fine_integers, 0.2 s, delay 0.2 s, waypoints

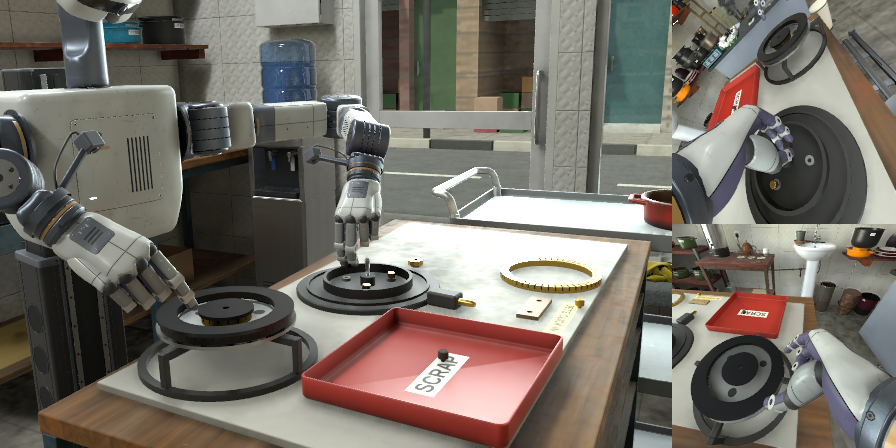R 488 -158 133, -4 57 -82, 100 7 0, 54, tips 15 -1 125, 15 94 125, 7 44 74, -10 40 67, -21 39 59. L 423 261 71, -1 0 -100, -50 87 0, 4, tips 16 -38 123, 24 -59 125, 6 -55 124, -10 -43 56, -22 -42 51. Base. Camera 1190 -592 406, -67 71 -23, 73 68 -3
48828,-15810,13340,-17993,-19234,-5680,5431,1530,-54,12467,1526,9399,12533,660,4355,7364,-973,4023,6658,-2125,3870,5925,42273,26127,7058,8073,-30306,-50,389,1555,-3832,12316,2356,-5947,12505,564,-5495,12429,-996,-4261,5586,-2186,-4216,5107,0,0,0

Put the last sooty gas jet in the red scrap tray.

48834,-15850,13277,-17996,-19154,-5745,5484,1485,-72,12451,1523,9467,12551,661,4357,7376,-987,4013,6633,-2099,3871,5924,49849,20874,8058,8286,-30323,12,46,1554,-4878,11918,2161,-5066,12191,578,-4991,12225,-1016,-4226,5597,-2106,-4125,5097,1,-23,-1
